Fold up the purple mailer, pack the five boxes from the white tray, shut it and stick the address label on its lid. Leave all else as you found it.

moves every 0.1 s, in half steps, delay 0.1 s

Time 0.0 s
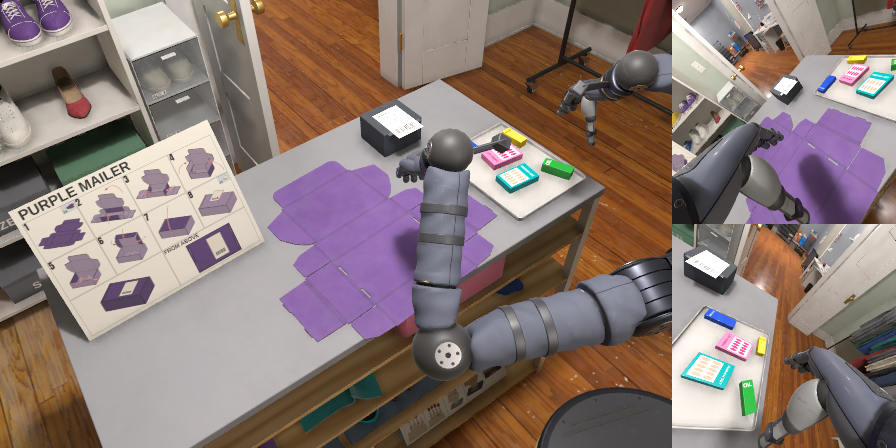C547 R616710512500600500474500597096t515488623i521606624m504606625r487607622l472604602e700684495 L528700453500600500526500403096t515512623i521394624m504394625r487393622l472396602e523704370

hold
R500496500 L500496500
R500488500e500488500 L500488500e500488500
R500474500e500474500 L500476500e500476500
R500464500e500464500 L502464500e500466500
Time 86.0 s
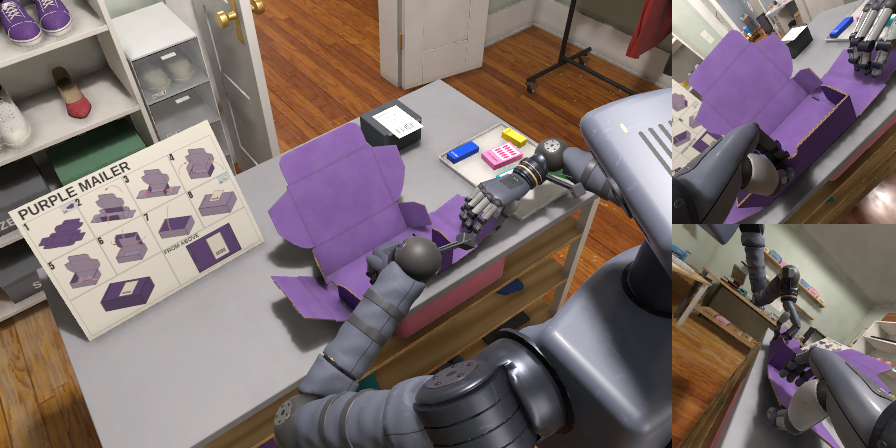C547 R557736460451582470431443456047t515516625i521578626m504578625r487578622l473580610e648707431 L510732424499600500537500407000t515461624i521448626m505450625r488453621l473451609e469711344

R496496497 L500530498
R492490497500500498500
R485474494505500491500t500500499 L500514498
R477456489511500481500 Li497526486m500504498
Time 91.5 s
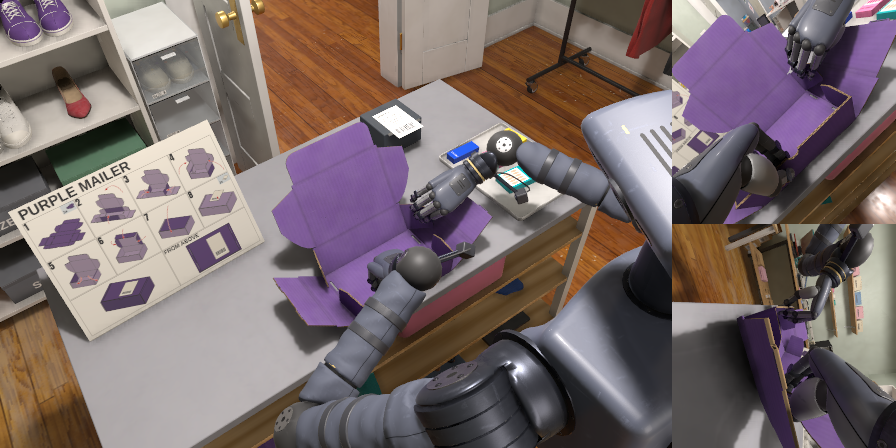C547 R527733471441577524443481420002t515536625i521552626m504554626r487554622l472554609e631706437 L510736424499600501537501407000t515461624i521448626m504450625r487454621l473451609e469712342

Rt503525489i499485493m500495496
Rt505534481i498480489m501492494r501494497
Rt504533483i498481491m501493496r502492496
Rt504533483i497480491m500493497
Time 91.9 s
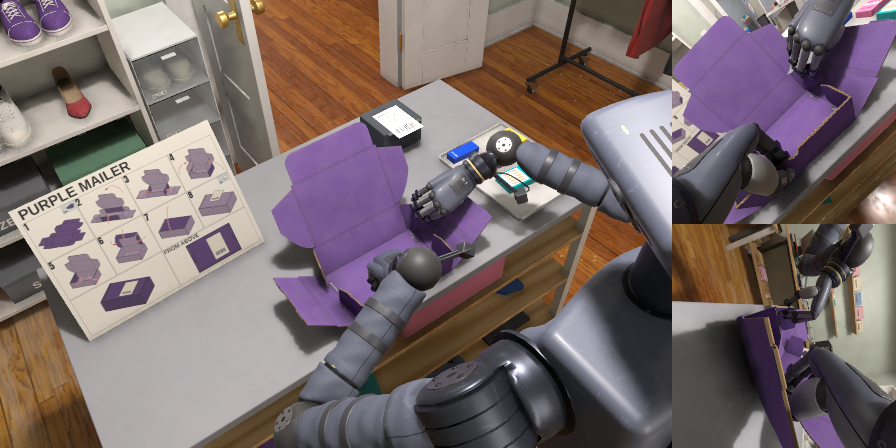C547 R527733471441577524443481420000t515538624i522550625m504552624r487551623l473549610e631707437 L510736424499600501537501407000t515461624i521448626m504450625r487454621l473451609e469712342

R502502500502502500500r502493497
R501506492514510504500i498480490e530504490 L498512500
R501510482525518508500 L498512502
R501512476531520512500 L498510502
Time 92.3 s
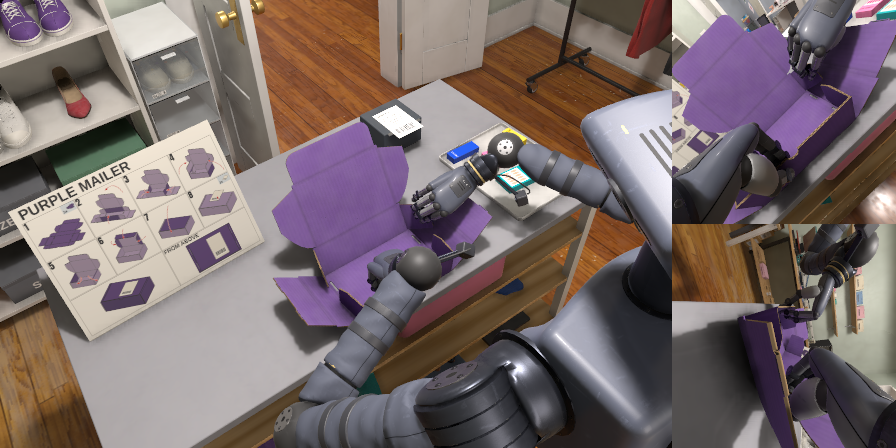C547 R527733470441575529441484421000t515539624i521550626m503551624r488551623l473549609e634707436 L510736424500600501537501407000t515461624i521448626m504450625r487454621l473451609e469712342

R501514478531520512500 L498510502
R501514482529520512500
R498514484524518514500
R500514486520516513500
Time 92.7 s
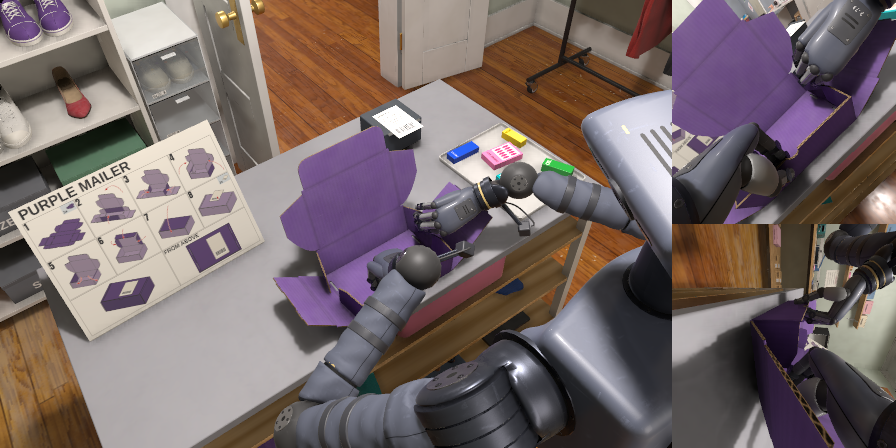C547 R528735466441560554430496428000t515539624i521550625m503551624r488551623l473549609e643711429 L510736424499600501537501407000t515461624i521448626m504450625r487453621l473451609e469712342

R500516484519514511500
R500518484517510508500
R500522488515508506500
hold
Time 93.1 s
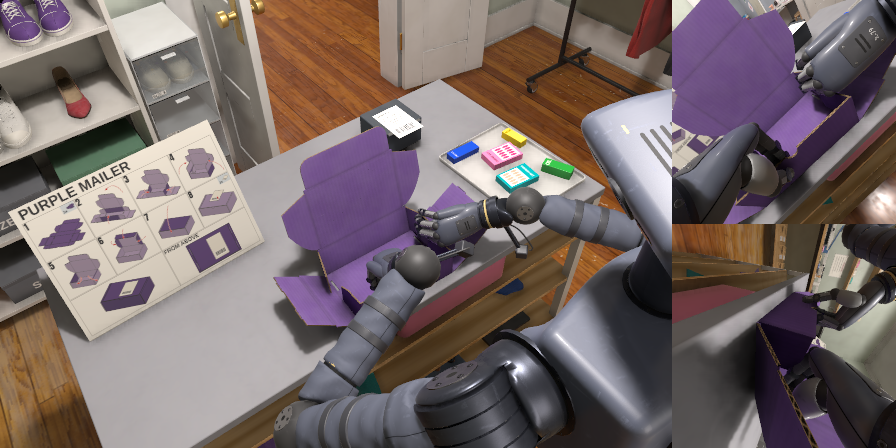C547 R527735464443547567423498436000t515538624i521550625m503551624r488550622l473549609e646716422 L510736424499600501537501407000t515461624i521448626m504450625r487453621l473451609e469712342

R503520494
R503522496506500499500
hold
hold
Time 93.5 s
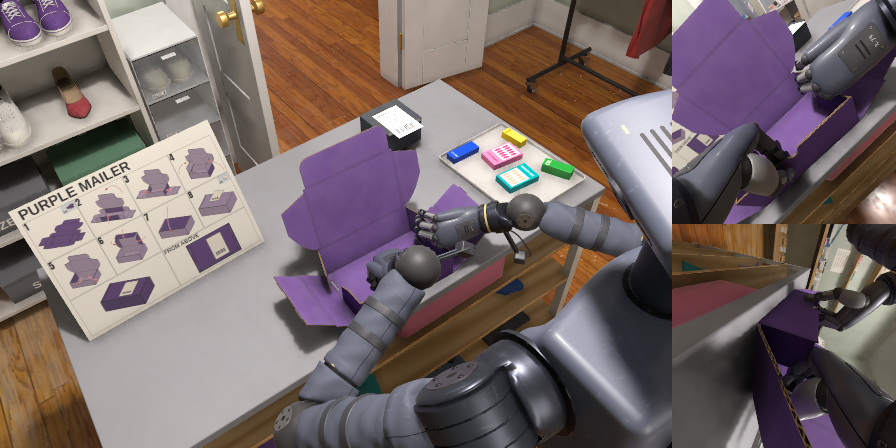C547 R527735464444545570421498438000t515538624i521550625m503551624r488550622l473549609e645719419 L510736424499600501537501407000t515461624i521448626m504450625r487453621l473451609e469712342

R502512498502498498500
R504504499498500498500
R505504497493500495500 L500510498
R505508493487498492500 L501510496
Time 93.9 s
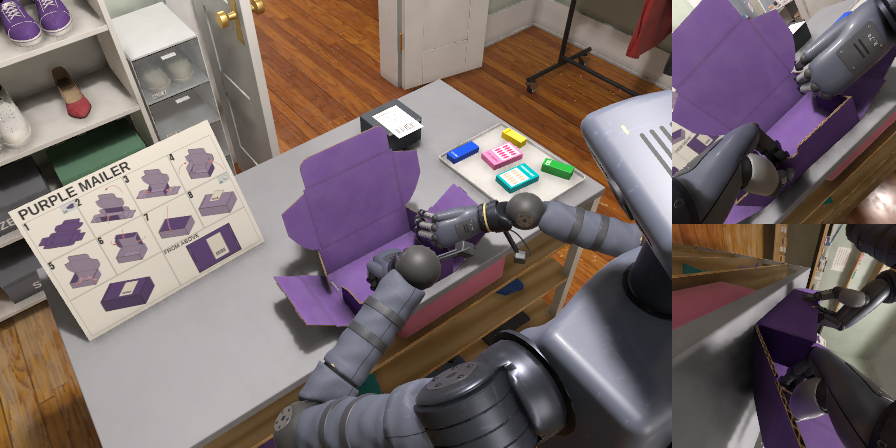C547 R527735464446547569421498439000t515538624i521550625m503551624r488550622l473549609e645719419 L510736424499600501537501407000t515461624i521449626m504450625r487453621l473451609e469712342

R505514491485498492500 L501510494
R505518491487500492500 L503510494
R505518493491500493500t505534482r500495498 Lt502471486m501505498
R503518494
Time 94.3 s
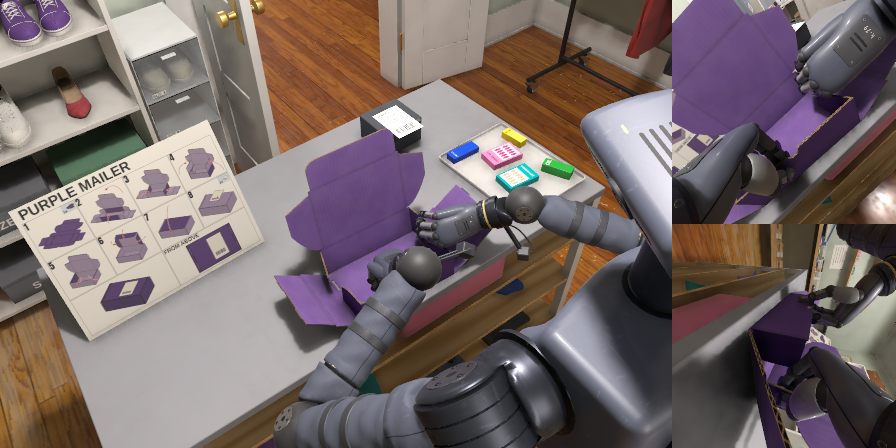C547 R528736462448557564421496439000t515538624i521550625m503551624r488550622l473549609e644718421 L510736424499600501537501407000t515461624i521448626m504449626r487452621l473451609e469712342

R503524496500498500500
R503530496504500501500
R504530499
hold
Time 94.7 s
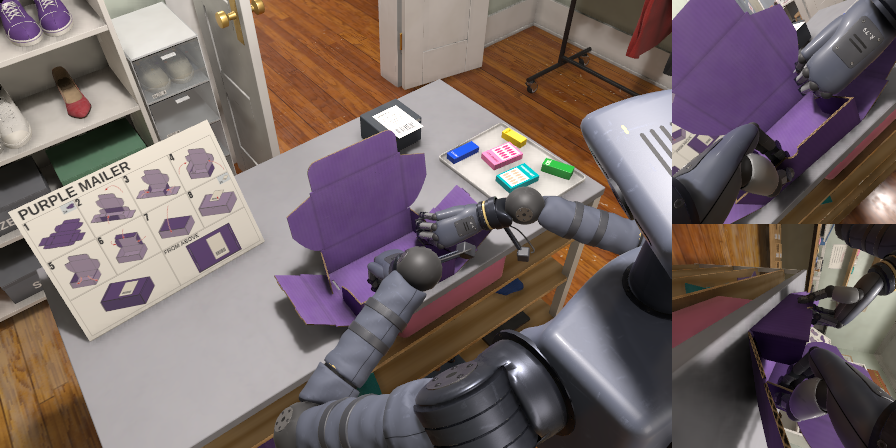C547 R528736462448556564420496440000t515539624i521550625m503551624r487550622l473549609e644718420 L510735423499600501537501407000t515461623i521448626m505449626r487452621l473451609e469712342

hold
R502516500497498495500
R500504502491500493500
R499498504483500492500 Lt503471486i497528484r502505498
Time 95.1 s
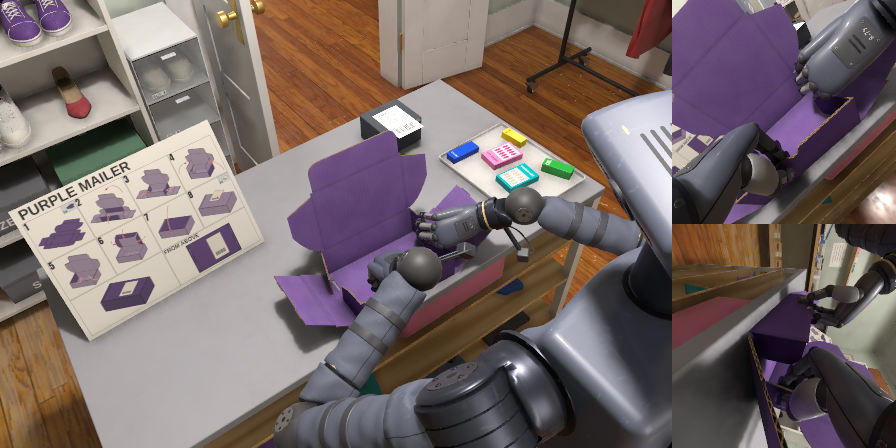C547 R528736462449558563420495440000t514539624i521550625m503551624r487551622l473549609e644718421 L510736423499600501537501407000t515461624i521448626m505449626r487452621l473451609e469712342

R497496506479500489500e480494515
R497498504483500490500
R500500500489500492500m501493496r502493497
hold
